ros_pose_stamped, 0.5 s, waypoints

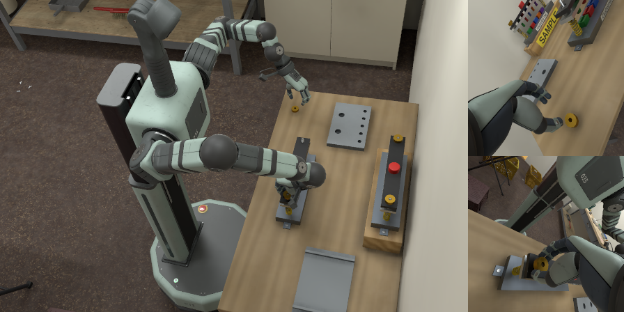R 436 -117 134, 2 0 -100, -87 50 -2, 23, tips 13 20 104, 20 56 105, 5 56 105, -8 34 51. L 369 335 73, 0 0 -100, -94 34 0, 40, tips 13 -13 104, 20 -66 105, 6 -65 105, -8 -34 55. Base. Camera 685 -955 1461, -27 56 -78, 95 28 -13
right_pose: {position: {x: 0.4358, y: -0.1174, z: 0.1339}, orientation: {x: -0.500, y: 0.866, z: -0.005, w: 0.008}}
right_gripper: {position: 0.0226}
right_thumb: {thumb_x: 0.0131, thumb_y: 0.0204, thumb_z: 0.1044}
right_index: {index_x: 0.0200, index_y: 0.0558, index_z: 0.1052}
right_middle: {middle_x: 0.0054, middle_y: 0.0555, middle_z: 0.1050}
right_ring: {ring_x: -0.0083, ring_y: 0.0343, ring_z: 0.0514}
left_pose: {position: {x: 0.3689, y: 0.3348, z: 0.0735}, orientation: {x: 0.574, y: -0.819, z: 0.002, w: 0.001}}
left_gripper: {position: 0.0397}
left_thumb: {thumb_x: 0.0128, thumb_y: -0.0134, thumb_z: 0.1043}
left_index: {index_x: 0.0198, index_y: -0.0660, index_z: 0.1051}
left_middle: {middle_x: 0.0056, middle_y: -0.0654, middle_z: 0.1054}
left_ring: {ring_x: -0.0082, ring_y: -0.0336, ring_z: 0.0553}
base: {forward: 0.0000, left: 0.0000, turn_left: 0.000}

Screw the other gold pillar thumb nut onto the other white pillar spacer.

right_pose: {position: {x: 0.4355, y: -0.1172, z: 0.1336}, orientation: {x: -0.500, y: 0.866, z: -0.005, w: 0.008}}
right_gripper: {position: 0.0067}
right_thumb: {thumb_x: 0.0130, thumb_y: 0.0276, thumb_z: 0.1029}
right_index: {index_x: 0.0199, index_y: 0.0534, index_z: 0.1042}
right_middle: {middle_x: 0.0054, middle_y: 0.0530, middle_z: 0.1040}
right_ring: {ring_x: -0.0083, ring_y: 0.0349, ring_z: 0.0505}
left_pose: {position: {x: 0.3522, y: 0.3447, z: 0.0517}, orientation: {x: 0.612, y: -0.791, z: 0.000, w: 0.003}}
left_gripper: {position: 0.0393}
left_thumb: {thumb_x: 0.0131, thumb_y: -0.0133, thumb_z: 0.1043}
left_index: {index_x: 0.0195, index_y: -0.0658, index_z: 0.1048}
left_middle: {middle_x: 0.0056, middle_y: -0.0653, middle_z: 0.1047}
left_ring: {ring_x: -0.0081, ring_y: -0.0337, ring_z: 0.0558}
base: {forward: -0.0001, left: 0.0001, turn_left: 0.000}
